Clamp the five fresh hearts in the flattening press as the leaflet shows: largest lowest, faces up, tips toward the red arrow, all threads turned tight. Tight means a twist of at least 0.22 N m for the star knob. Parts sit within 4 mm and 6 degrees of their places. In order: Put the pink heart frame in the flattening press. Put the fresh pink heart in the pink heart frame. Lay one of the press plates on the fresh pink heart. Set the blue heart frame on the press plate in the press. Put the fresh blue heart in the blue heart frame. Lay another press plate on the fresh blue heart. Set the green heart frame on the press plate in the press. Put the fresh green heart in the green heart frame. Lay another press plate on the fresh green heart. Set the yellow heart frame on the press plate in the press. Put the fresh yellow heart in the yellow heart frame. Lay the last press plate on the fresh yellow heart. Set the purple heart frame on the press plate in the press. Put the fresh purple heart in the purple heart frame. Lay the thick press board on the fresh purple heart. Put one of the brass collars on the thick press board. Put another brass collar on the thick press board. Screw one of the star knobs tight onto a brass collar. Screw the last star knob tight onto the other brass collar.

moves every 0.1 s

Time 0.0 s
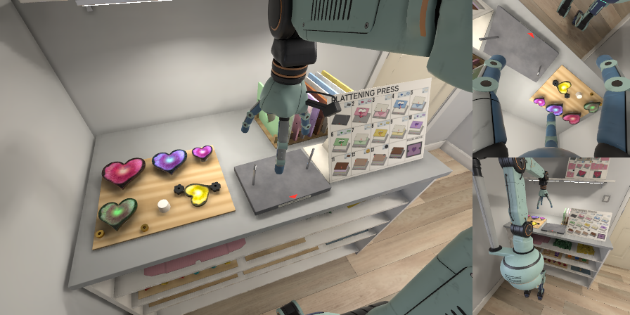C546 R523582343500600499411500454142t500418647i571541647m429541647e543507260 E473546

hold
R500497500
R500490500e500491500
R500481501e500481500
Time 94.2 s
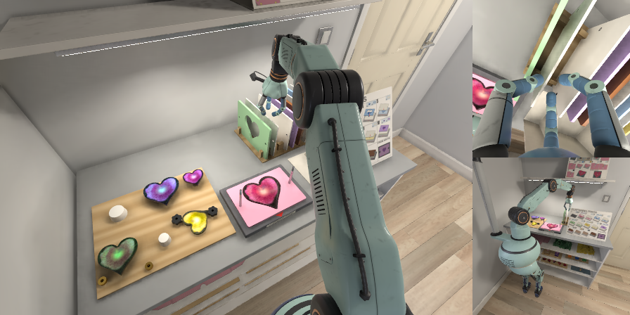C546 R532625436492599513586500550028t500478646i519511647m481511647e540554340 E473546

R489520517
R491519516
R493517513
R495511508
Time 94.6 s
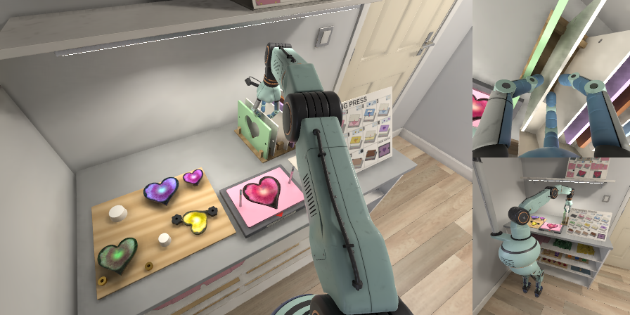C546 R528633442492599513586500550028t500478646i519511647m481511647e538568346 E473546

hold
hold
hold
Rt500504500i496497500m505497500
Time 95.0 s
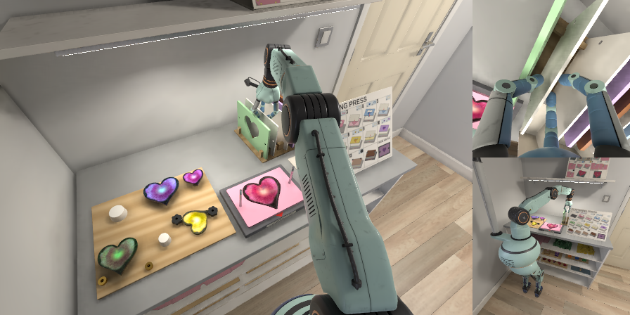C546 R528633442492599514586500550028t500478646i519511647m481511647e538569347 E473546

hold
Rt500505500i495497500m505497500
Rt500505500i495498500m505497500
Rt500504500i495498500m505497500
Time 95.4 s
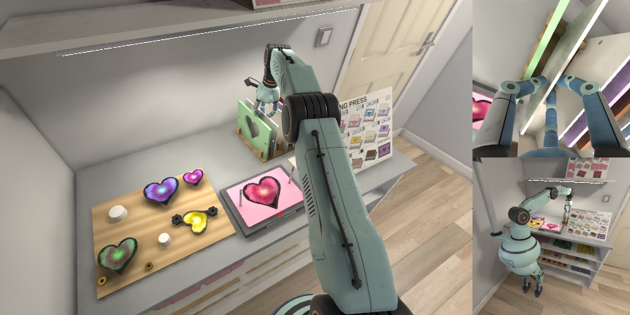C546 R528633442492599514586500550017t500483646i515508647m486508647e538569347 E473546

Rt500504500i495497500m505497500
Rt500505500i495497499m505497499
Ri495497499m505497499
Rt500499500i495497500m501499499
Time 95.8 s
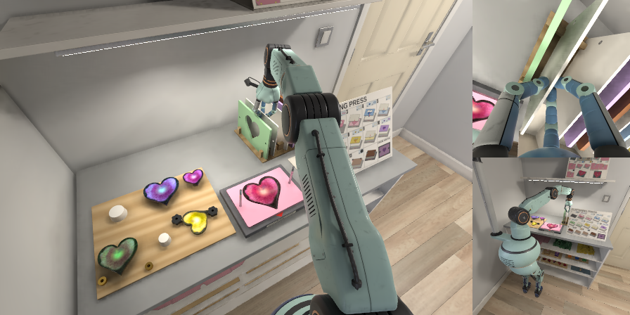C546 R528633442492599514586500550007t500487647i509506647m491506647e538569347 E473546

hold
Ri495497499
Rt500508497i494496495m507496496
Rt500519491i483489486m520489487
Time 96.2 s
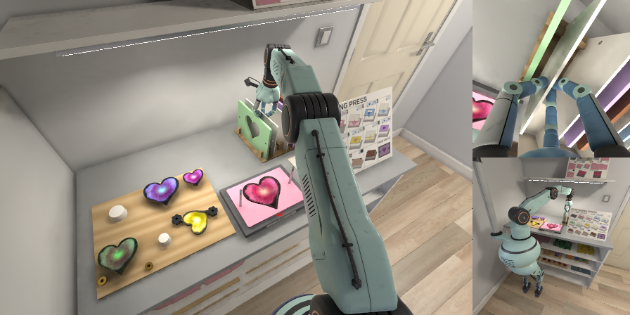C546 R528633442492599514586500550003t500487647i506504646m492504646e538569347 E473546

Rt500527484i473484476m529483476
Rt500527483i471482473m530482473
hold
R502496497t500525483i471482473
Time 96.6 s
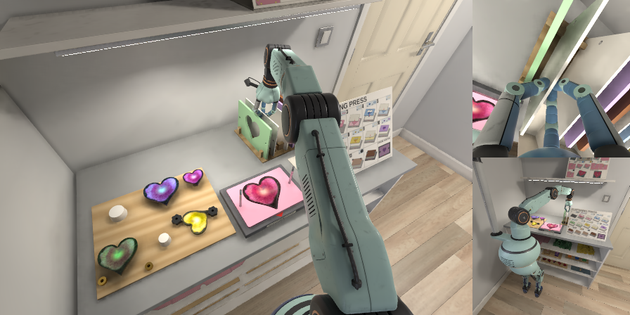C546 R528634442492599514586500550000t500489646i505504645m494504645e538569347 E473546

R505490492
R508482487
R510478483
R511475482
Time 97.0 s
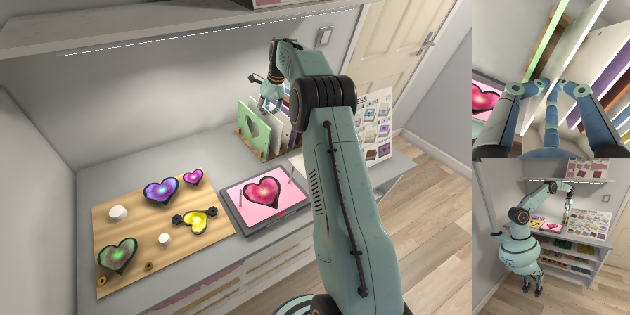C546 R532626436492599514586500550000t500489646i505504645m494504645e540557342 E473546

R511473481
R512466482499502501500
R513455483498506502500
R516448484497511505500
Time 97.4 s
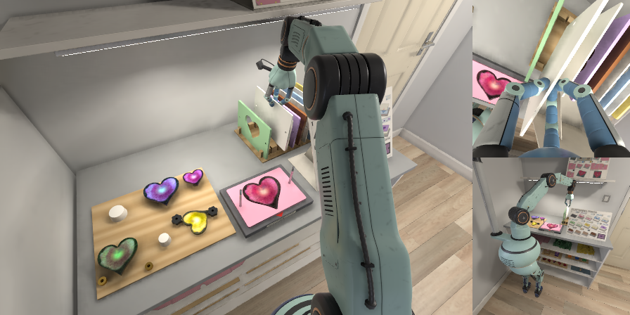C546 R537609428490599513590503544000t500490646i505504645m494504645e542544334 E473546

R519447485495516509500
R523450484495518512500
R528453480498517515500
R519467478499514518500
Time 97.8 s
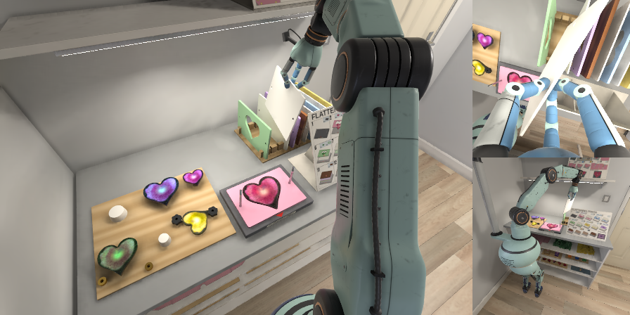C546 R547588420474596514595523520000t500490646i505504645m494504645e550536327 E473546

R497487482499512520500
R480503490498510518500
R475509496498507514500
R481509499498504508500
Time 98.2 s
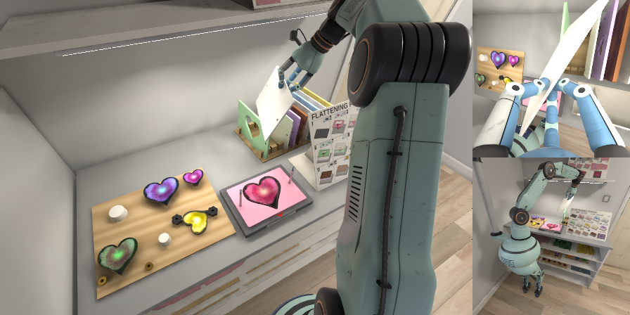C546 R539589416454587516589545507000t500490646i505504645m494504645e552530321 E473546

hold
R499501499500500501500
R500499499500500501500
hold
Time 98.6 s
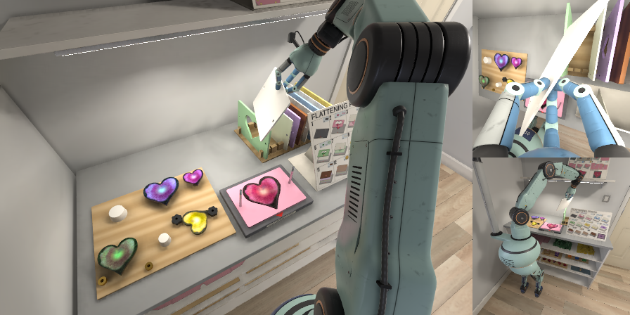C546 R538590416453587516588547506000t500490646i505504645m494504645e552530321 E473546

R500500500 B497502500
B490507500
B481515500
B472523500
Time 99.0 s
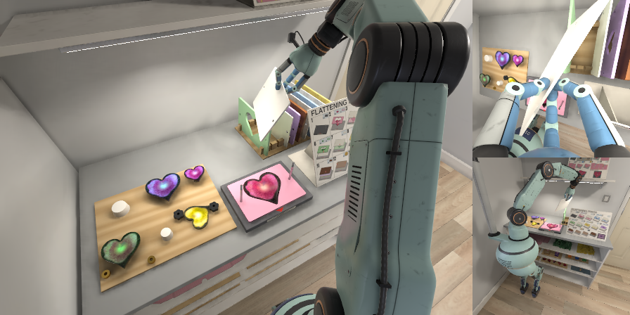C547 R537590416453587515588547506000t500490646i505504645m495504645e552530322 E473546

B466528500
B463530500
B462531500
B465529500
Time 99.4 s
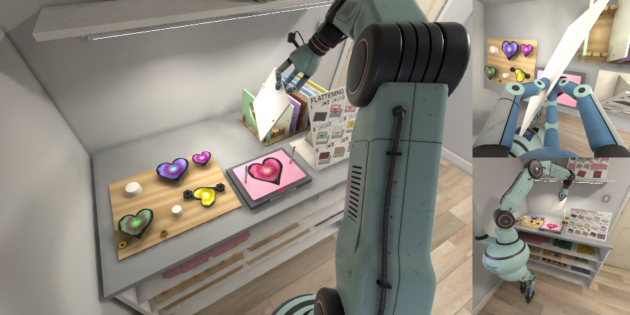C546 R538590416453587516588547506000t500490646i505504645m494504645e552530323 E473546

B470524500
B477518500
B487510500
hold
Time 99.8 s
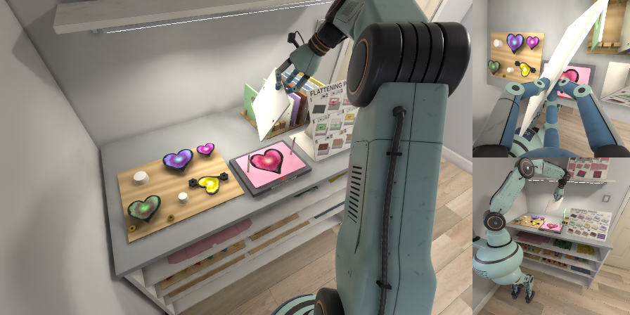C546 R538589416453587516588547506000t500490646i505504645m494504645e552530322 E473546

hold
hold
hold
hold
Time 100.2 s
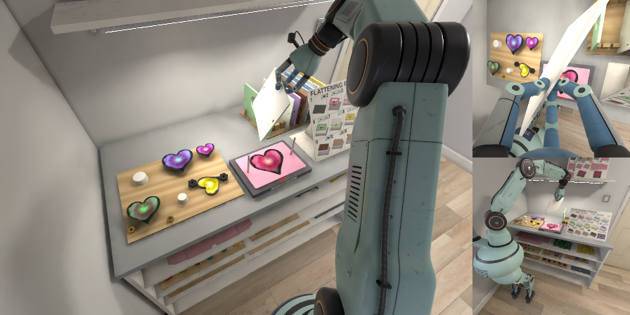C546 R538590416453587516588547506000t500490646i505504645m494504645e552530321 E473546

hold
hold
R501505497501503504500
R502510492501507508500
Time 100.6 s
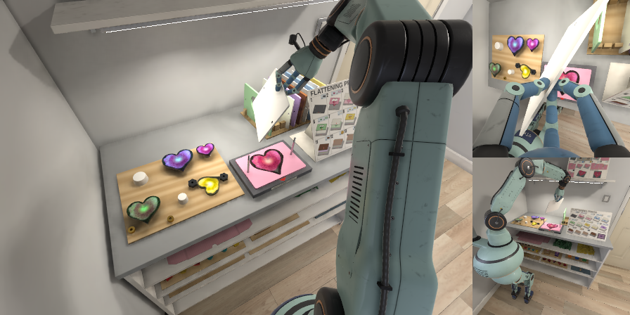C546 R538592415450585518586550504000t500490646i505504645m495504645e552529319 E473546

R503515487502511512500
R503520485503514515500
R504522484504516517500
R504522483504516517500
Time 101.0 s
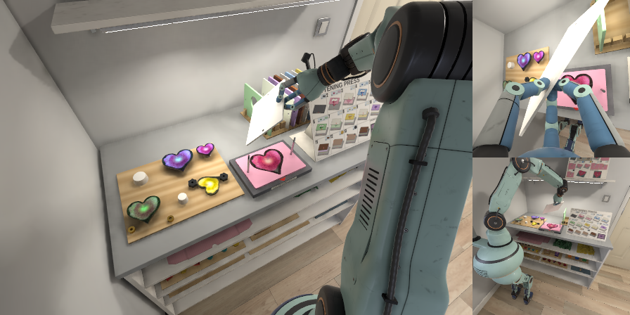C546 R538600409438570534572569489000t500490646i504504645m495504645e554523312 E473546

R503523482505515517500
R503524482506515516500
R503524483507516516500
R502524483508516516500
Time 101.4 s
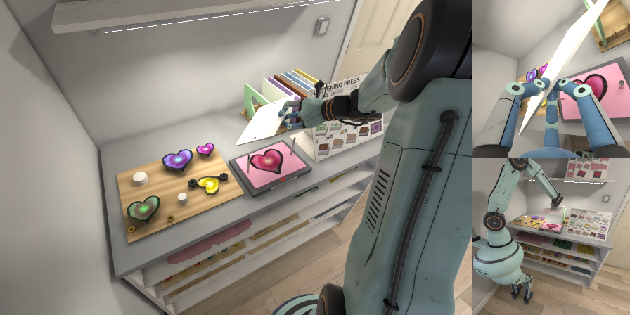C546 R539610402433550556549585482000t500489646i504505645m495505645e556521307 E473546

R502523483509515515500
R502524483510516515500
R501524484511516514500
R501524484511515513500
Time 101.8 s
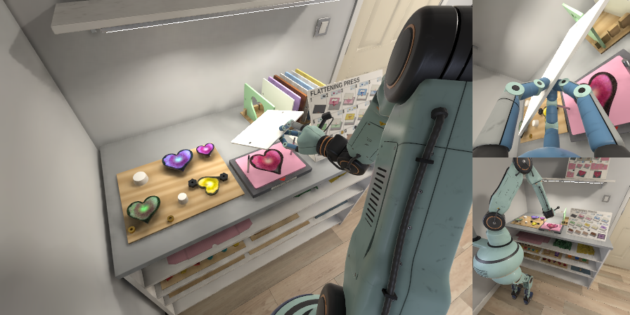C546 R540620395441526577525596487000t500489646i504505645m495505645e559524312 E473546

R501524484512515512500
R501524484513516512500
R501524485514516511500
R501525486514515510500
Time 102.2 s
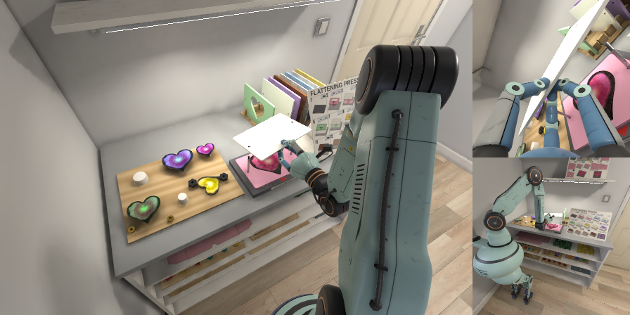C546 R541630388460501591508600502000t500489646i504505645m495505645e561539328 E473546

R501525490510510507500
R500524494505505504500
R500515497503502502500
hold
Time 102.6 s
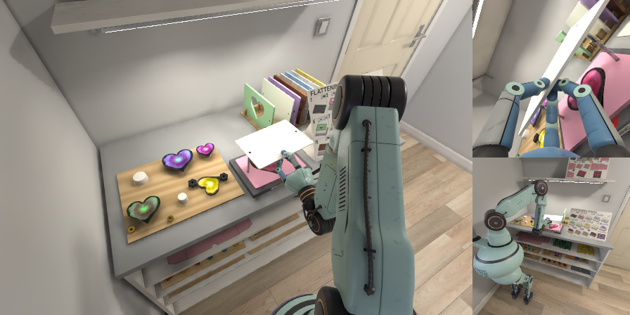C546 R542638386467493594503600508000t500489646i504505645m495505645e560556340 E473546

R499500500501500501500
hold
R500499501
R500500501
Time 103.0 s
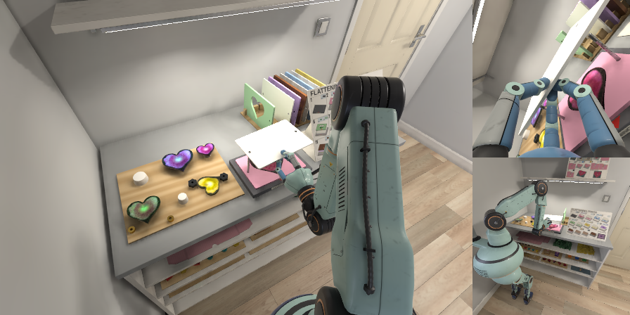C546 R542638386467493594503600509000t500489646i504505645m495505645e560556340 E473546

R499506500500502502500
R498512500499503504500
R498511500499502503500
R499506500500501502500
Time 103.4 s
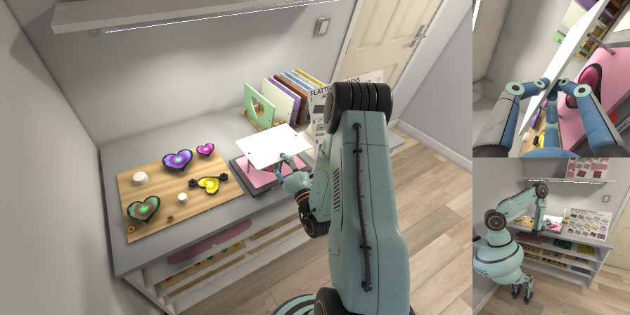C546 R541642386470493595499600507000t500489646i504505645m495505645e558560342 E473546

R500503500500501501500
R500503500
R499504500
R500505500
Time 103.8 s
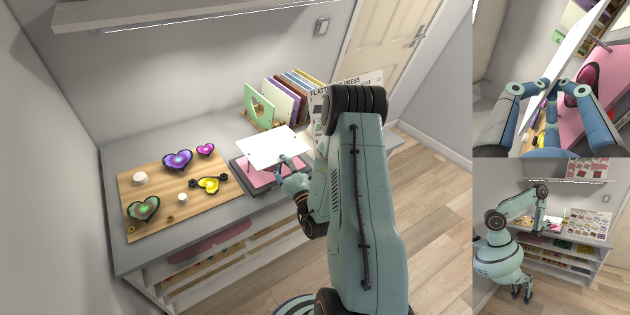C546 R541643386471493595499600507000t500489646i504505645m495504645e557562344 E473546

R500503500
hold
hold
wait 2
R500500501
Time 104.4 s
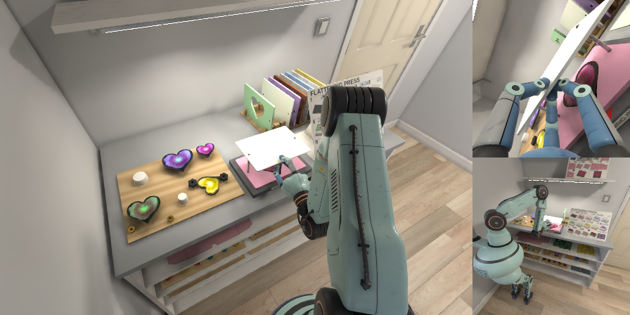C546 R541644386471493595499600507000t500489646i504505645m494504645e557563344 E473546

hold
hold
hold
hold
R499499499
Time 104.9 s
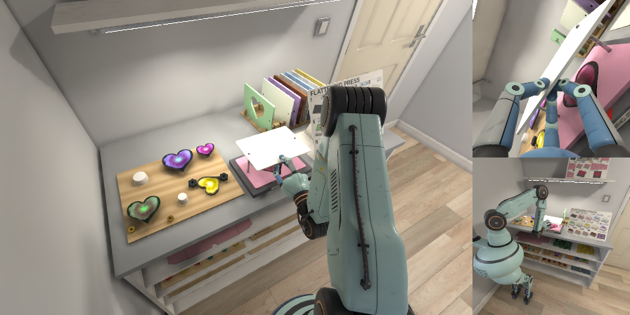C546 R541644387471493595499600507000t500489646i504505645m494504645e557563344 E473546

hold
R498500499
R499500499
R500500498
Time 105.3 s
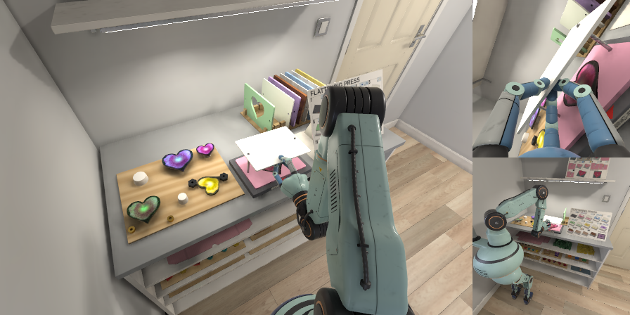C546 R541644386471493595499600507000t500489646i504505645m494504645e557563344 E473546

R501500498
R501500498
R502499499
R501499501
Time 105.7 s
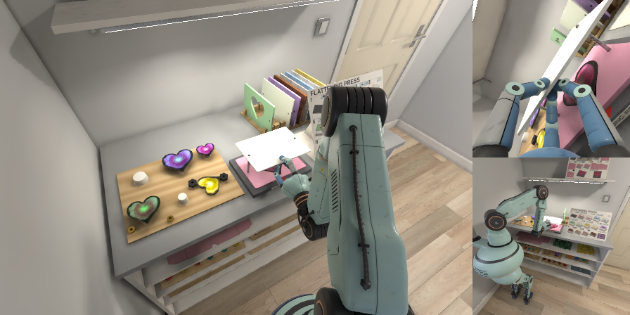C546 R541644386471493595499600507000t500489646i504505645m495505645e557563344 E473546

R500499502
R500500502
R499500501
R498500500
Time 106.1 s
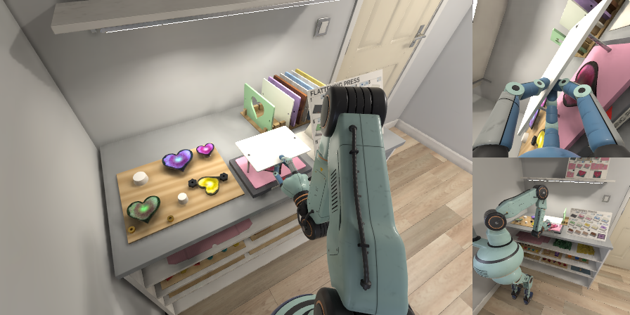C546 R541644386471493595499600507000t500489646i504505645m495505645e557563344 E473546

hold
R500499499
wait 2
R500500500
hold
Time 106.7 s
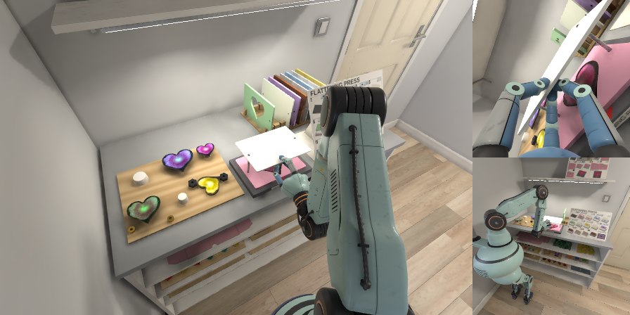C546 R541644386471493595499600507000t500489646i504505645m495505645e557563344 E473546

R500501500
R500504500498500498500
R501509500495500496500
R501515500493499495500
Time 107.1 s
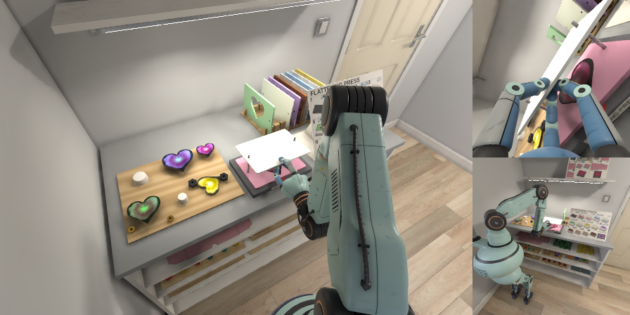C546 R541646386470497596502600503000t500489646i504505645m495505645e557563344 E473546

R501520501493499495500
R501523501494500496500
R500522501495501497500
R500516500496500498500
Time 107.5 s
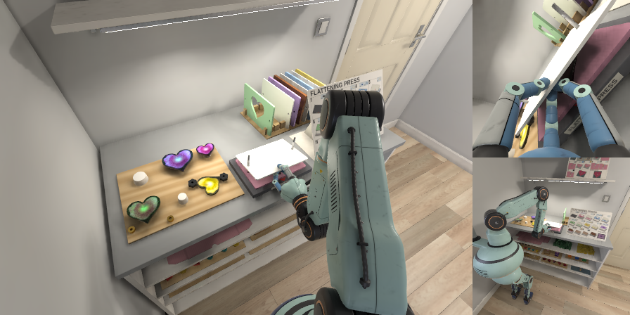C546 R541657386470509595508599493000t500490646i504505645m494504645e558566345 E473546

R500510500
hold
hold
hold
R500500499t500513493i484490489m516490489
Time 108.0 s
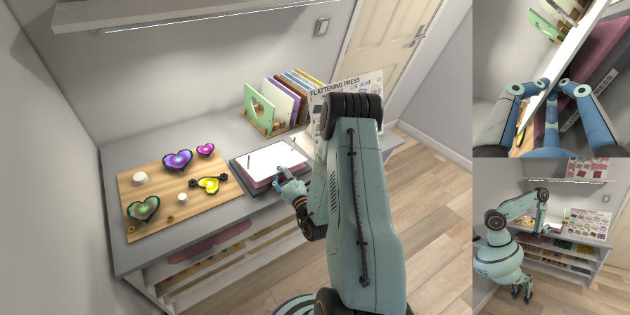C546 R541659386470510595509599492000t500490646i504505645m495505645e558567345 E473546

R501500497t500501500i499500500m501500500
R502500495t500498500i502501500m498501500
R503501492t500496500i503502500m497502500
R504503489t500490499i511505499m491505499
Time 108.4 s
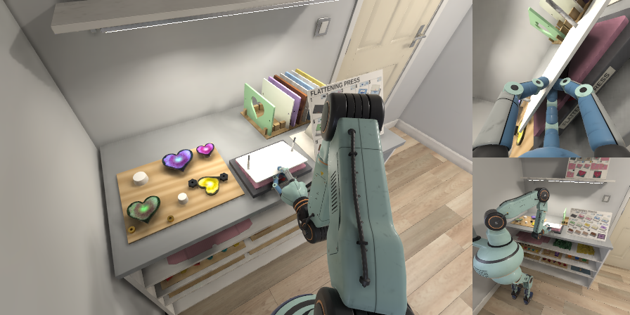C546 R542659384470510595509599492006t500487646i507507646m492506646e559568345 E473546

R505503488t500488500i512505500m490505501
R505502487t500493500i513505500m489505501
R506499485t500499501i508502501m491502501
R506489484500497499500i503500500m493501500
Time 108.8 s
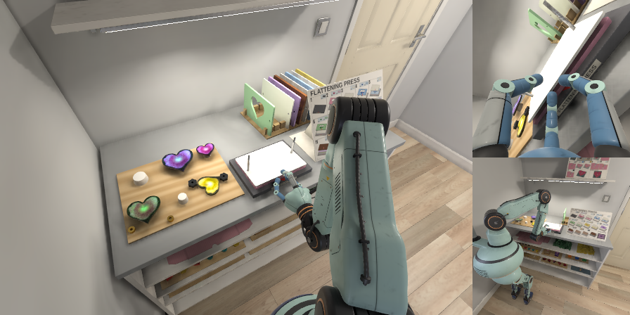C546 R544660379470510595509599492029t500477646i519512646m481512646e564570346 E473546

R506476487500493498500t500501500i500499500m498500500
R505458493499488495500m502499500
R503445498498484492500
R501440500498484489500
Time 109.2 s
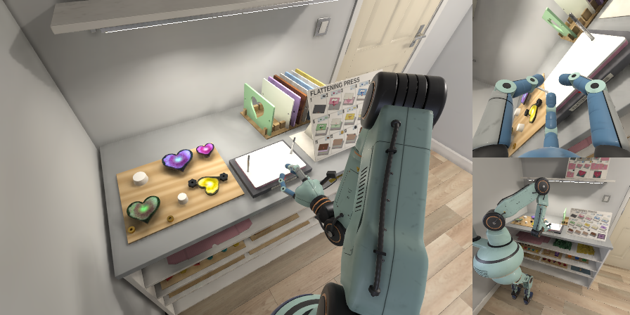C546 R546646375459513590515599493029t500478646i520511646m479512647e571548332 E473546

R500441501497486485500
R500442501497489481500
R500446500497493480500
R500457500498496483500
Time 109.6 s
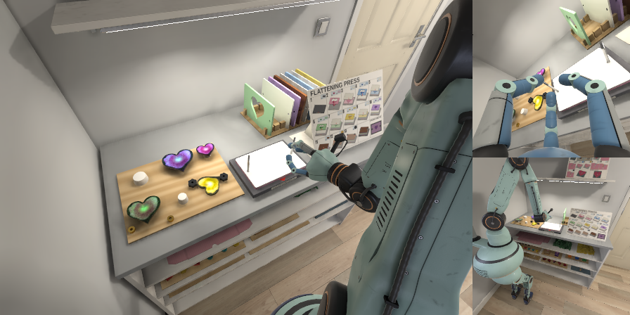C546 R546619375448531580543590493028t500478646i520511646m481511646e559518301 E473546

R500469501499497487500
R501483502499498492500
hold
hold
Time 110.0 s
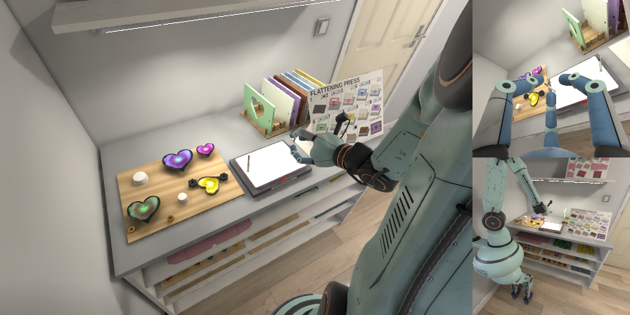C546 R546610375451539578555583494028t500478646i520511646m481511646e553511289 E473546

hold
hold
B502497500
B504493500
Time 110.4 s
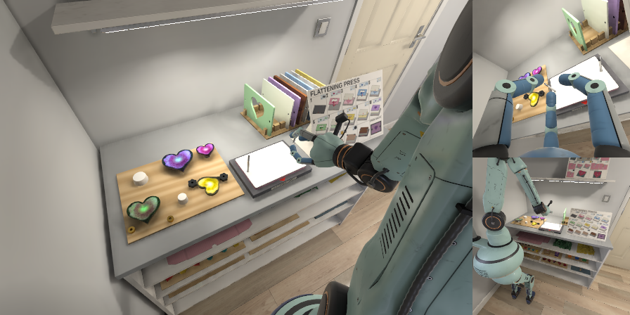C546 R546610375450538578555583494028t500478646i520511646m481511646e553511290 E473546

B506488500
B508483500
B511479500
B513475500
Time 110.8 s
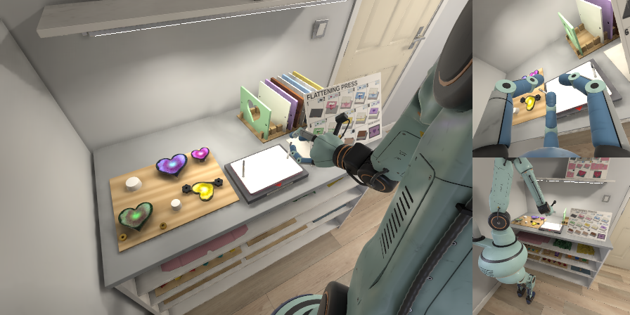C546 R546610375450538578555583494028t500478646i520511646m481511646e552511288 E473546

B515472500
B516469500
B518467500
B519465500
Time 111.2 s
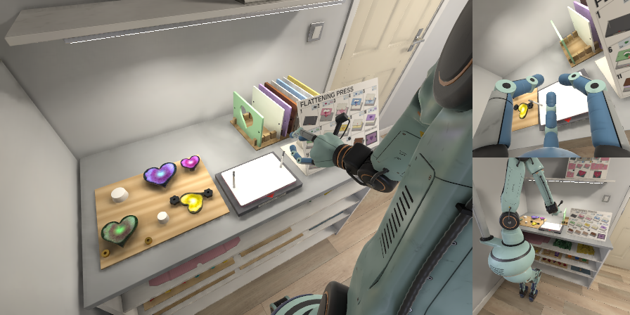C546 R546610375450538578555583494028t500478646i520511646m481511646e551512287 E473546

B519464500
B519463500
B518464500
B518465500
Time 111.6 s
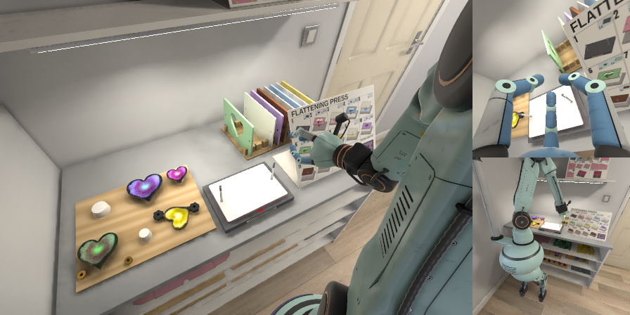C546 R546611375450539578555583494028t500478646i520511646m481511646e551512287 E473546

B517467500
B516469500
B515472500
B513475500
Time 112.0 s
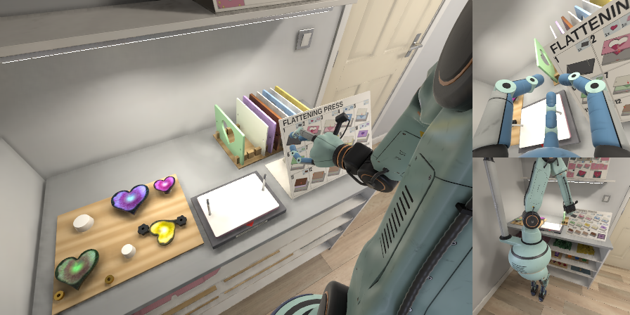C546 R546611375450539578555583494028t500478646i520511646m481511646e552512288 E473546

B511479500
B509483500
B507488500
B504493500
